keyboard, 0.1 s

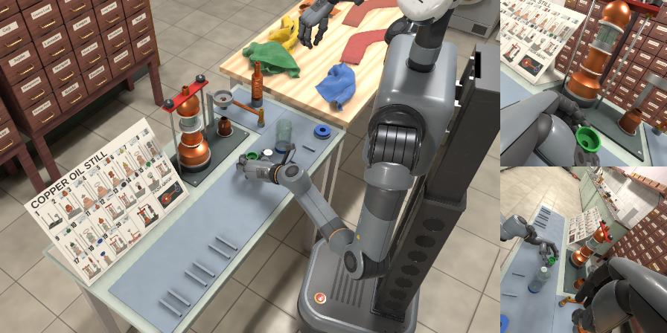R 200 837 1292, 0 100 0, -87 0 -49, 9, tips 17 34 123, 25 60 124, 6 59 125, -13 40 67. L 4 1123 1046, -14 50 86, 99 0 16, 35, tips 17 -19 123, 26 -71 125, 6 -71 125, -13 -40 60. Base. Camera 1956, 0 74 67, 100 0 0

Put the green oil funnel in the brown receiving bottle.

R> x1 L> a6 r14 w9 x15
